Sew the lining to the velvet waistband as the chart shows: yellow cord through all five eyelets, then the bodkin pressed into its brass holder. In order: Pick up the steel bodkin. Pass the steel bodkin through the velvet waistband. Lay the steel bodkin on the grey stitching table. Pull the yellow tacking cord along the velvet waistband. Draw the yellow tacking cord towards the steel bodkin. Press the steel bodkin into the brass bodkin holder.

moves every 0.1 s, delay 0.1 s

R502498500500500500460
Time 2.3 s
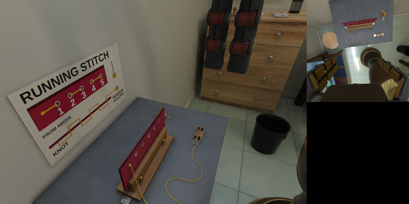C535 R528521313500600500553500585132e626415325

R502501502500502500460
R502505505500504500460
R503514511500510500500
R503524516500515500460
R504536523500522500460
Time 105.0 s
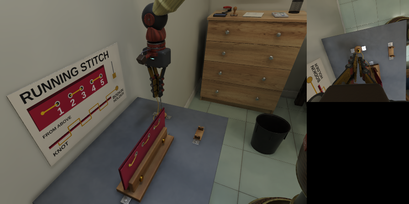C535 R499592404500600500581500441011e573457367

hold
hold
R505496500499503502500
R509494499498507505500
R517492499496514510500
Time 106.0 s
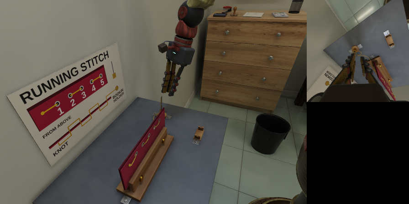C535 R511589403471596494549510414018e588445369

R512506501493523515500
R505511501494523515500
R500513501494523515500
R497515501494523516500
R496515502494522516500
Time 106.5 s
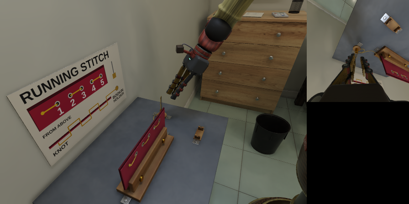C535 R514595404444583502505506400018e602453366

R497512501496518513500
R498507501497513509500
R498502500
hold
R500498500500500501500
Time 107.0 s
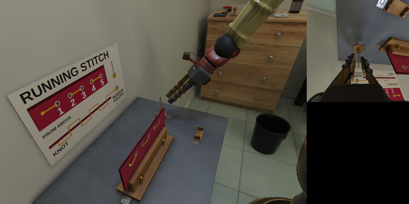C535 R512599405435575509486500401018e608463362

hold
hold
hold
hold
hold
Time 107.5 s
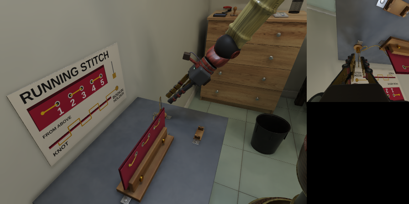C535 R513599405434575509486500401018e608463361

hold
hold
R498501500
R494505501
R489509501
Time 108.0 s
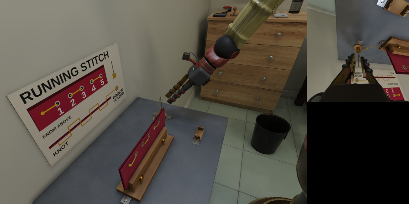C535 R511600405434575509486500401018e607464362

R486511501
R486512501
R487511501
R490508501
R493505501
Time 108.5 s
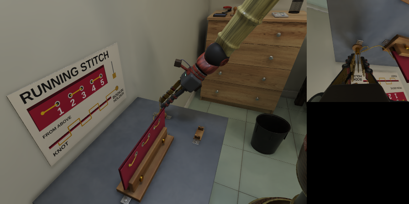C535 R504607405434575509486500401018e601471364

hold
hold
hold
R501499500500500501482
hold
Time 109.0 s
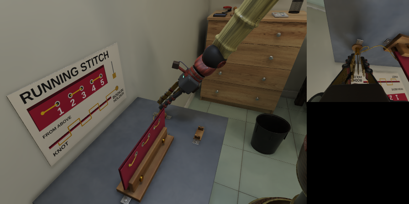C535 R503608405434575509486500401018e601472364

hold
hold
hold
hold
hold
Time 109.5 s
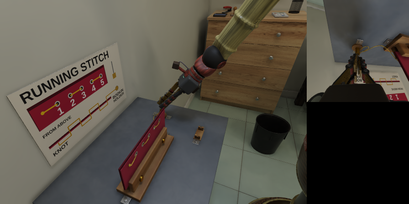C535 R503608405434574509486500401003e601472364

hold
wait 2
R502498500
R502499500
R502501500
R502503500
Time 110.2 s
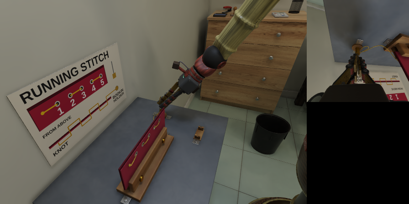C535 R503608405434574509486500401002e601473364

R502505500
R502506500500501499500
hold
R502506500
hold
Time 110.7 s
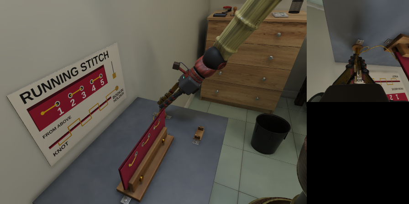C535 R503608405433574510485500401002e601473364

R502507500
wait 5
R502508500
hold
hold
R502508500500500499515
hold
hold
hold
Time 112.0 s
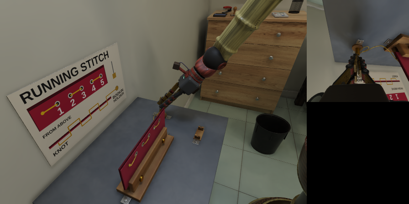C535 R503608405433574509486500401002e601474364

hold
R500499500
hold
hold
R502496500
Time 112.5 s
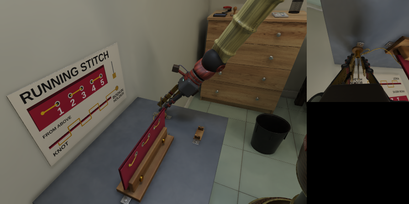C535 R503611405434575510485500401021e600475364

R505494500
R509490499
R515482498
R521474497500500500538
R524465496
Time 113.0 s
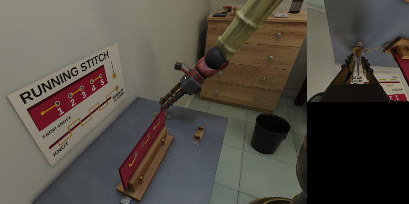C535 R506608405434574510485500401021e603471363

R524460496
R521457497
R519459497
R515464498
R512472498
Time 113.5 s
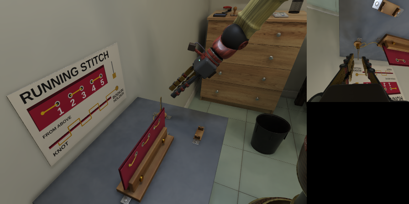C535 R517589403434574510485500401032e614455358

R509481499
R506488499
R504493499
hold
R501498500
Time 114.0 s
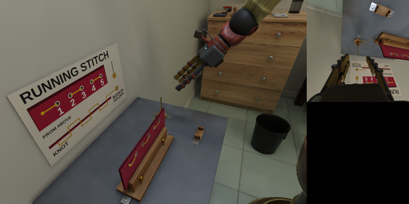C535 R521580403434575510485500401059e618447356

hold
hold
hold
hold
hold
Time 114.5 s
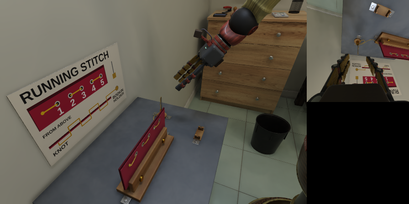C535 R521580403434575510485500401059e618447356

hold
hold
hold
hold
hold
